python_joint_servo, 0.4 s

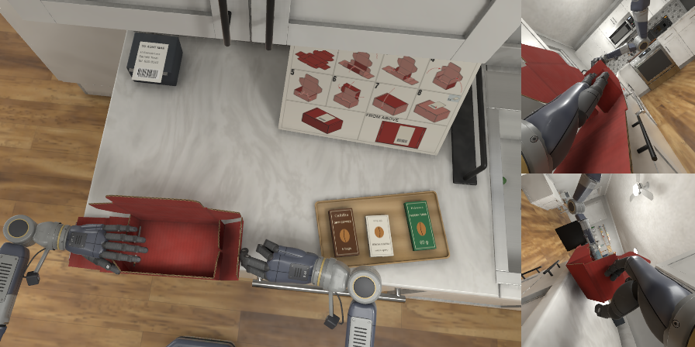R joints 62 50 -60 81 120 -82 -103, 500 -182 1014, 43 61 -66, -27 79 55, 59, tips 15 8 124, 23 84 126, 5 81 124, -10 41 66, -21 39 59. L joints 53 47 -66 63 121 -88 -96, 479 144 905, 2 -67 -74, 5 74 -67, 30, tips 57 -104 74, 27 -145 93, 4 -153 102, -18 -145 97, -40 -123 84. Torso joints 579. Base. Camera 381 -194 1990, 30 3 -95, 11 -99 1
right.servo_j([1.084, 0.880, -1.051, 1.408, 2.093, -1.439, -1.793])
right.gripper.move(0.059)
right.move_thumb(0.015, 0.008, 0.124)
right.move_index(0.023, 0.084, 0.126)
right.move_middle(0.005, 0.081, 0.124)
right.move_ring(-0.010, 0.041, 0.066)
right.move_little(-0.021, 0.039, 0.059)
left.servo_j([0.918, 0.813, -1.159, 1.092, 2.107, -1.540, -1.680])
left.gripper.move(0.030)
left.move_thumb(0.057, -0.104, 0.074)
left.move_index(0.027, -0.145, 0.093)
left.move_middle(0.004, -0.153, 0.102)
left.move_ring(-0.018, -0.145, 0.097)
left.move_little(-0.040, -0.123, 0.084)
torso.move(0.579)
base.move(0.000, 0.000, 0.000)

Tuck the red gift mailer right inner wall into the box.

right.servo_j([1.009, 0.818, -1.100, 1.525, 2.008, -1.283, -1.719])
right.gripper.move(0.065)
right.move_index(0.025, 0.088, 0.125)
right.move_middle(0.006, 0.090, 0.126)
right.move_ring(-0.010, 0.041, 0.065)
left.servo_j([0.910, 0.815, -1.168, 1.093, 2.097, -1.527, -1.661])
left.gripper.move(0.018)
left.move_thumb(0.053, -0.105, 0.075)
left.move_index(0.027, -0.142, 0.098)
left.move_ring(-0.018, -0.145, 0.098)
left.move_little(-0.040, -0.119, 0.089)
torso.move(0.577)
base.move(0.000, 0.000, 0.001)
